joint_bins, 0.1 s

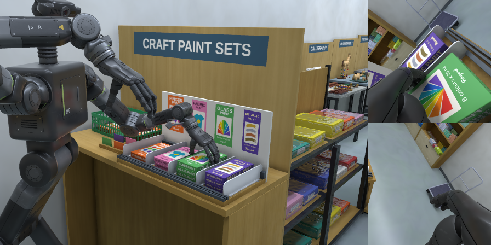R joints 4 122 18 119 106 -61 40, 383 -327 404, 0 0 -100, 100 0 0, 96, tips 15 -12 123, 21 106 124, 4 106 125, -13 107 122, -28 104 102. L joints 32 30 -25 98 40 -74 -11, 530 207 78, 10 11 -99, -81 58 -2, 96, tips 15 14 122, 21 -110 122, 4 -107 125, -12 -107 122, -28 -102 103. Torso joints 381. Base. Camera 639 -1174 613, -13 96 -26, 99 14 2

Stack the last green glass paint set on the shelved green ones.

128 128 128 128 128 128 128 255 128 128 128 128 128 128 128 128 128 128 128 128 128 128 128 128 128 128 128 128 128 128 255 128 128 128 128 127 127 128 128 128 128 127 127 128 128 128 128 128 128 128
